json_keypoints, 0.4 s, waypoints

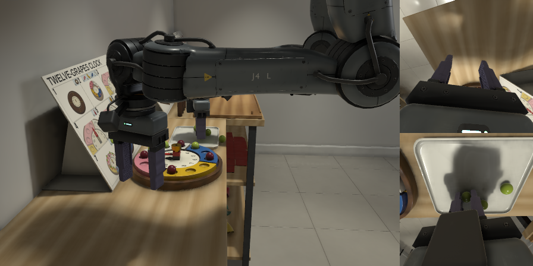R 366 -271 24, 0 -1 -100, 43 -90 1, 21. L 300 250 122, 0 0 -100, 99 -16 0, 59. Base. Camera 14 746 403, 31 -89 -33, -94 -33 0
{"right": {"points": [366.0, -270.8, 144.2, 357.3, -252.9, 24.1, 374.9, -290.0, 24.4]}, "left": {"points": [299.7, 250.4, 242.4, 338.8, 244.2, 122.4, 260.5, 256.8, 122.5]}, "base": [0.0, 0.0, 0.000]}

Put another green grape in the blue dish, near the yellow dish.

{"right": {"points": [365.3, -269.6, 160.2, 357.2, -252.0, 40.2, 373.7, -287.2, 40.2]}, "left": {"points": [298.3, 249.4, 242.1, 338.1, 243.4, 122.3, 259.9, 256.3, 121.9]}, "base": [0.2, -0.2, 0.000]}
